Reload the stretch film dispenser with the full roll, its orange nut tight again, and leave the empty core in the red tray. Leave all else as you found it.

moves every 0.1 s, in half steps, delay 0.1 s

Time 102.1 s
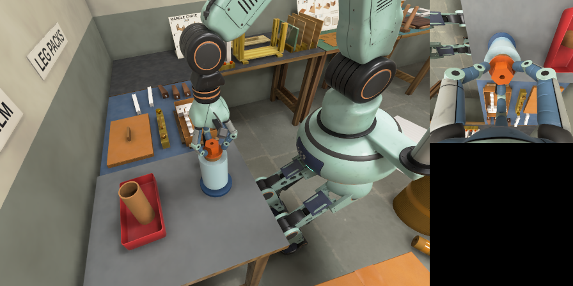C545 R490595348500600500401500516046t500469647i527515647m473516647e557480369

R498498499500490500500
hold
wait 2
Rt500505500i495497500m504497500
hold
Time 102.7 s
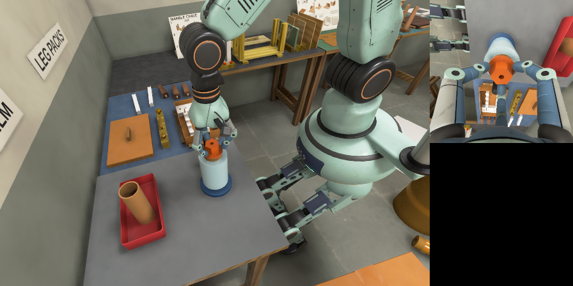C545 R490595348500600500400500509046t500469647i527516647m473516647e557480369

Rt500505500m505497500
Rt500505500i495497500m505497500
Rt500505500i495497500m505498500
Rt500505500i495497500m505498500
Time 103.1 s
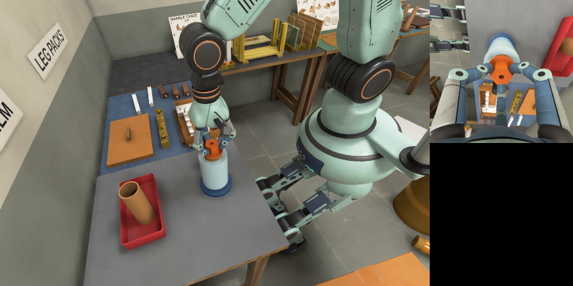C545 R490595348500600500400500509036t500474647i523513647m478513647e557480369

Rt500501499i498499499m502499499
Rt500513494i483490491m516491491
R500502500t500524487i470482480m529483480
Rt500532481i462478469m537478470
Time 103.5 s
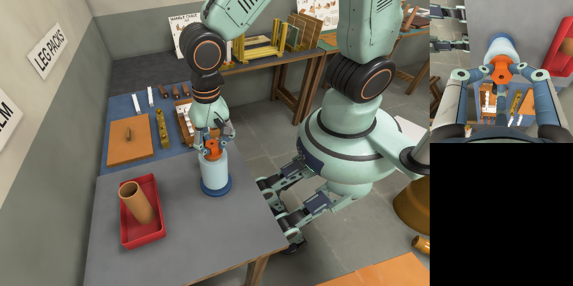C545 R490595348500600500400500509030t500477646i520512647m481511647e557480369

R500504500500502500500t500526486i468481477m531482478
R500512500500506500500t500522489i472484482m527484483
R500516500500514500500t500523488i471483480m528483481
R500518500500526500500t500526486i467481477m531481478
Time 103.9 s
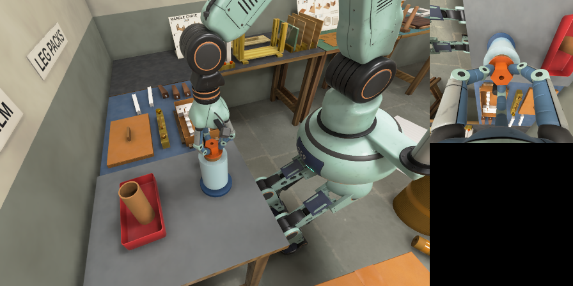C545 R490595348500600500401500513027t500478646i520511646m482511646e556480369

R500518500500538500500t500529483i464480472m534479473
R501518498500544500500t500530482i462480471m534478472
R499518497501542498500
R499516497501534498500
